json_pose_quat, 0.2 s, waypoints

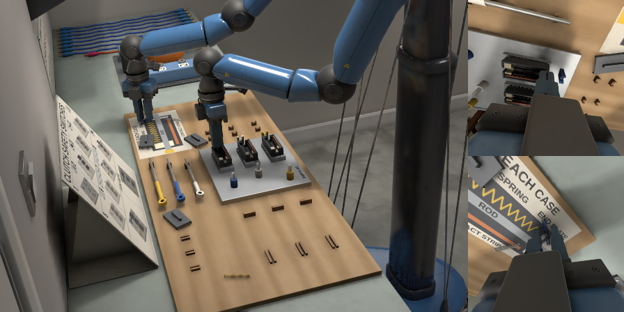R 629 -337 28, 0 0 -100, 83 -55 0, 20. L 474 -12 73, 0 2 -100, 2 -100 -2, 1. Base. Camera 754 1454 890, -19 -84 -50, -96 26 -8
{"right": {"position": [0.629, -0.337, 0.028], "rotation": [0.001, -0.881, -0.473, 0.001], "gripper": 0.020}, "left": {"position": [0.474, -0.012, 0.073], "rotation": [0.011, -1.000, -0.008, 0.000], "gripper": 0.001}, "base": [0.000, 0.000, 0.000]}

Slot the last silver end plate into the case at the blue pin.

{"right": {"position": [0.629, -0.337, 0.026], "rotation": [0.001, -0.883, -0.469, 0.001], "gripper": 0.006}, "left": {"position": [0.475, -0.012, 0.072], "gripper": 0.012}}
